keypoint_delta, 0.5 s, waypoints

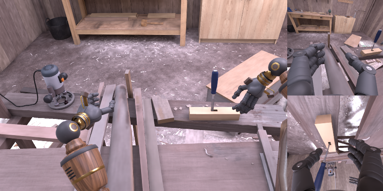R 373 786 830, -56 83 3, -8 -1 -100, 69, tips 0 -44 145, 23 43 146, 0 43 147, -23 43 147. L -210 646 730, 34 27 90, 94 -2 -35, 55, tips 0 37 145, 23 -36 147, 0 -36 147, -23 -36 147. Camera 1711, -5 65 76, 100 8 0

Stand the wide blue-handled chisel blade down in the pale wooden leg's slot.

R498502500501500504499500496t500500500m500500500r500500500 L498502500504500498496500502t500500500i500500500m500500500r500501499
